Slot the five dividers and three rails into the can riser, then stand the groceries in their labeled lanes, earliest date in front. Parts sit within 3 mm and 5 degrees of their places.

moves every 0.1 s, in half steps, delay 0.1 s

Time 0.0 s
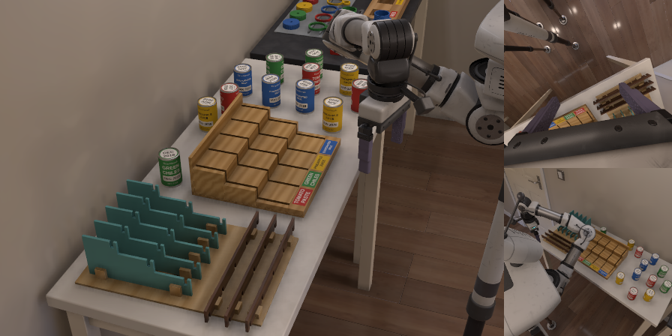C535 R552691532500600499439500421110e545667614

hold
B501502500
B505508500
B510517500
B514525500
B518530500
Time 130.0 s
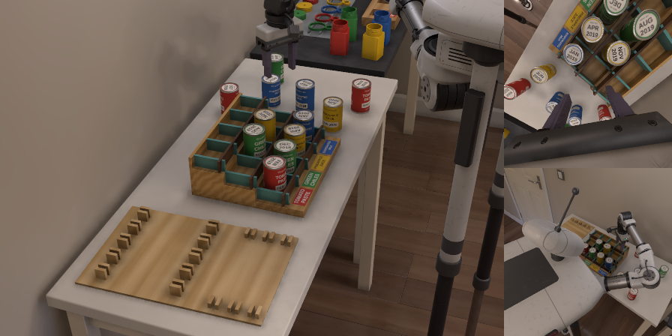C535 R511713663499600499418499443064e586673704

R546506601500486500500
R545516599500488500500e577516510
R544532595501488497500e575504503
R541546587502490499500e564518504
R533566573500492500500e551540508
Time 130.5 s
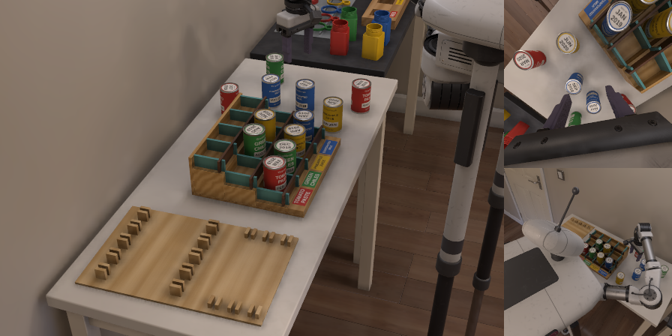C535 R524718690500600500426499433064e608678708

R524584553
R514584531502498499500
R506568513502498499500
R501542502
R500518500
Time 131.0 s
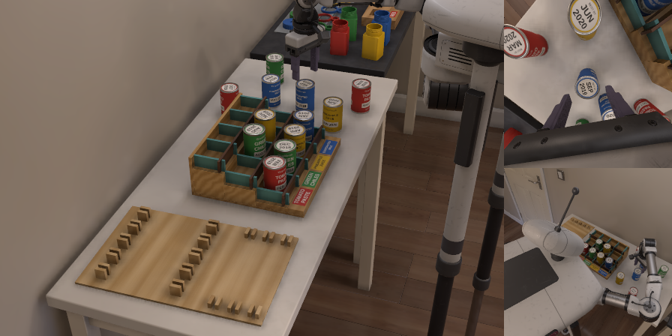C535 R528737700500600500428500431064e617690711

hold
hold
R500522500
R500544500
R500550500
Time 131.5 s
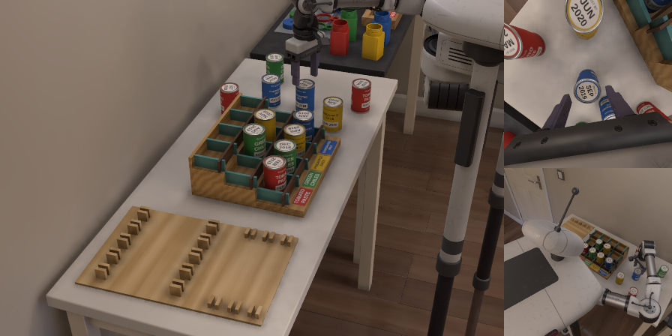C535 R528740700500600500428500431064e617692711

R500542500
R500524500
R502508499
hold
hold
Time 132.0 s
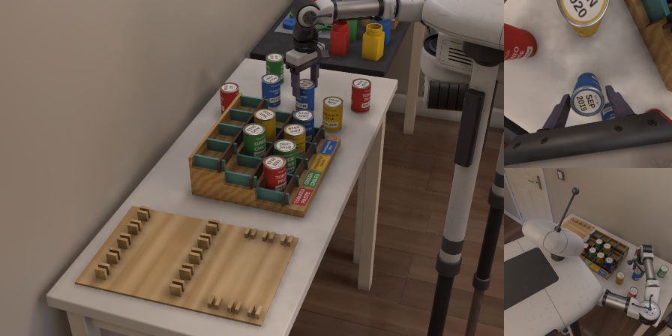C535 R529749700500600500428500431064e617696711

R500500500500500500460
R500500500500500500460
R500500500500500500460
hold
R500500500500500500490
R500500500500500500490
R500494500500500500490
R498472501
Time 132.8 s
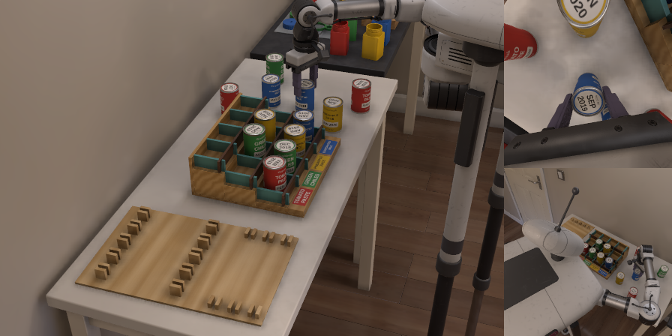C535 R529749700500600500428500431053e618696711

R497444499
R497418492
R492404484500502500500
R484404471500506500500
R477414457500506500500
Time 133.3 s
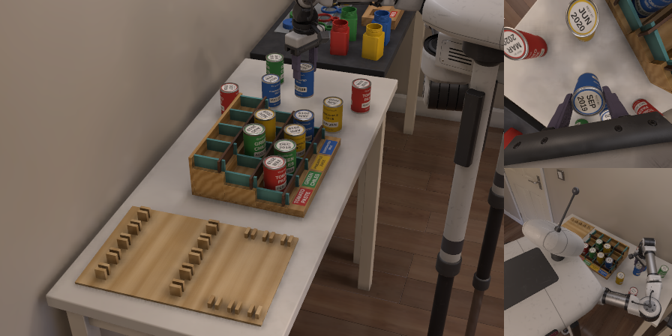C535 R528733699500600500427500431053e616688710

R470432440500510500500
R463450426500512500500
R457470415500514500500
R456486411500516500500
R456500411500516500500
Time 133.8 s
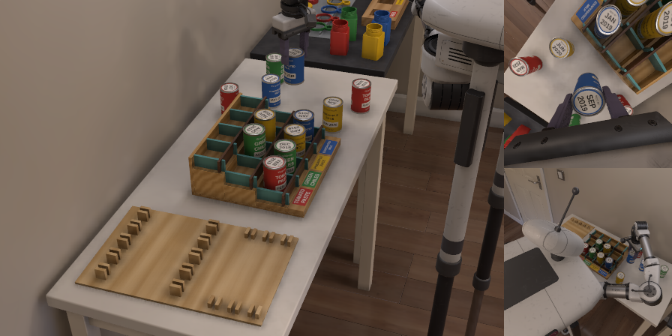C535 R519716681500600500421500439053e603676707

R458508411500516500500
R460520416498514501500
R464532430499512503500
R477540455501508502500e457518497
R491538478e471538507
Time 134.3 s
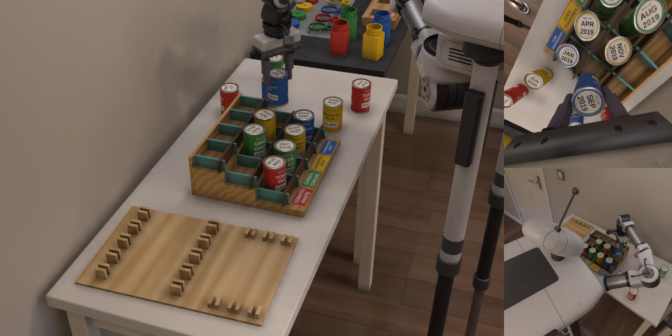C535 R507720659500600500413500451053e585671703

R498524494e486534509
Re497514503
R500498500
hold
R500502500
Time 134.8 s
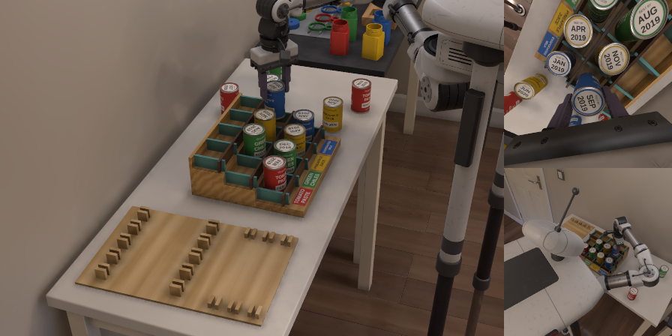C535 R506726656499600500412500452053e581677704

R500522500
R500544500497500499500
R500548500
R500540500500500500500
R500522500
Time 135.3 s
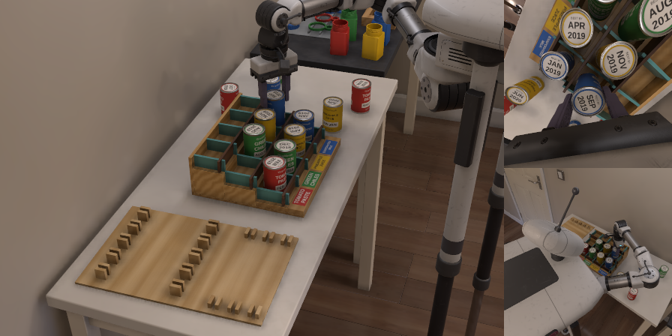C535 R506734656500600499412500452053e581681705

hold
hold
hold
R500502500500500500511
hold
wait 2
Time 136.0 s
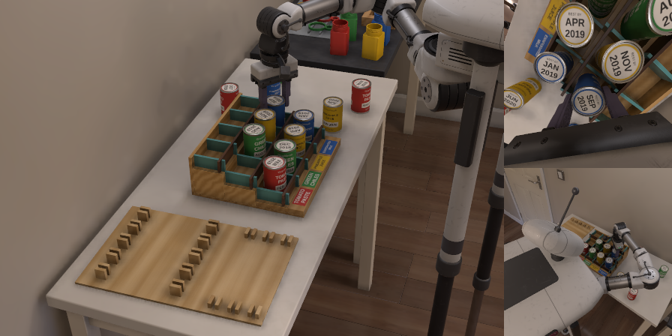C535 R506736656499600499412499452057e581682706

hold
hold
R500498500
R499476503
R494450508500498500500
R483434525500496500500
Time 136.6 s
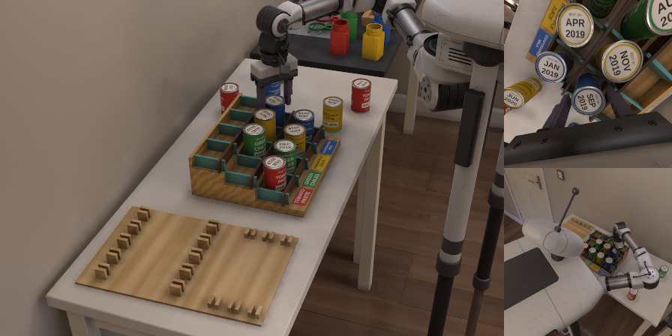C535 R506736656499600499412499452064e581681706

R468432542500494500500
R454448559500490500500
R448466572502486499500
R445484577502486499500
R443494578500486500500
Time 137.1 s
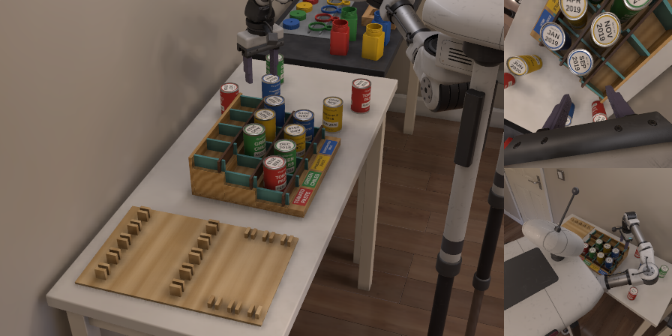C535 R498720667500600499416499446064e578677703

R442504580500484500500
R442514580503484501500
R445530575503486501500
R450546567501488502500
R462562550501492502500
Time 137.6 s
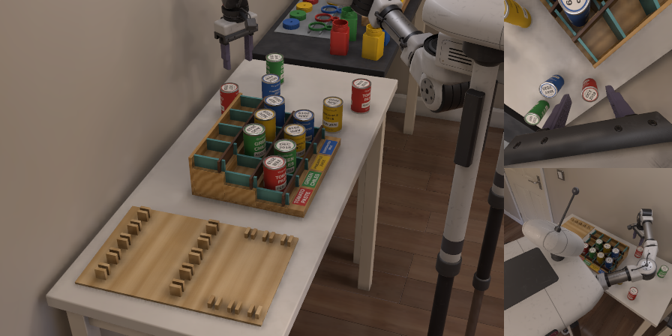C535 R482722690500600499425500434064e568682701

R474572536503496501500
R487564519
R496546506
R498526501500500500500
hold
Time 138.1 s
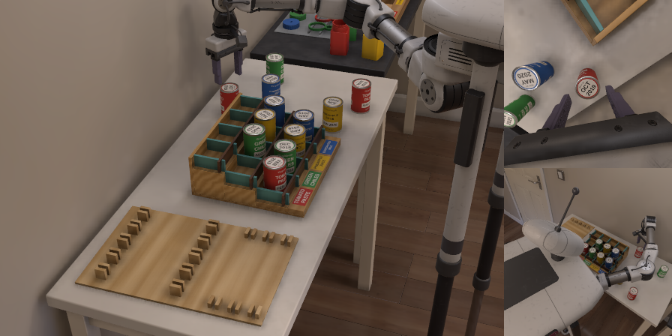C535 R476738698500600500428500431064e565690701

hold
hold
R502522499
R502546499
R500552500
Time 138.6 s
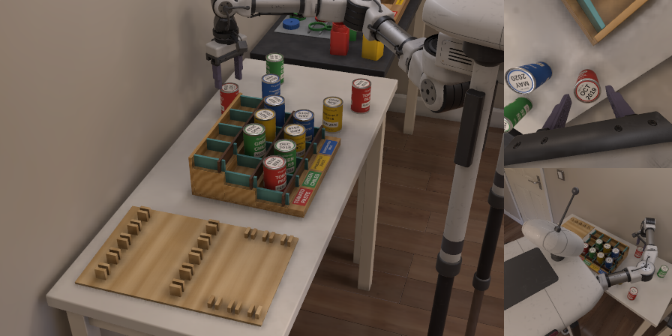C535 R476742698500600500428500431064e565691701

R500542500
R500524500
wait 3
R500500500500500500460
R500500500500500500460
R500500500500500500460
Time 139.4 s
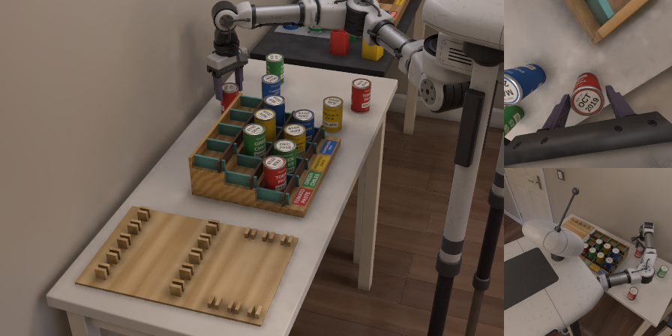C535 R476750698500600500428500431064e565696702

hold
R500500500500500500460
R500500500500500500490
R500484500500500500490
R500456500500500500490
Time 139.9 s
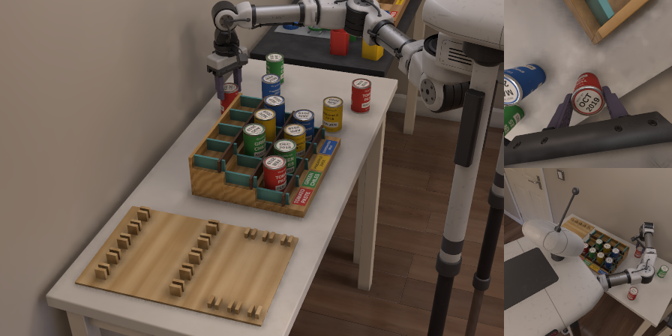C535 R476749698500600500428500431053e565696702

R501426496
R502406487
R503400476
R505402463500502500500
R506410448500504500500
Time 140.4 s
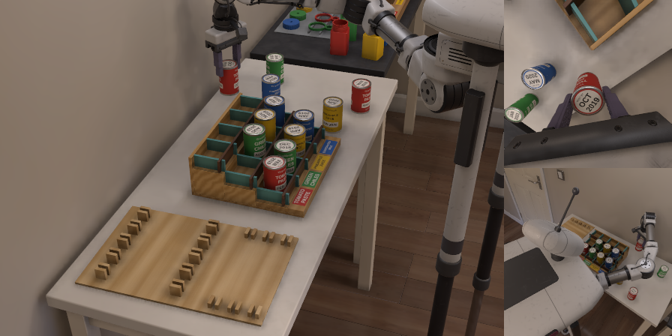C535 R476727695500600500428500431053e564686700

R507422432500504500500
R509436419500506500500
R510450410500508500500
R511462406500508500500
R512472401500508500500
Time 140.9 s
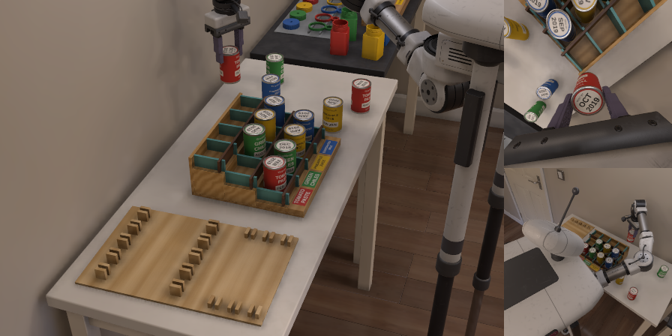C535 R478709674500600500424500435053e563675695

R513482399497508499500
R512490397499508498500
R512496397500510500500
R512498397498510501500
R512500397498508501500
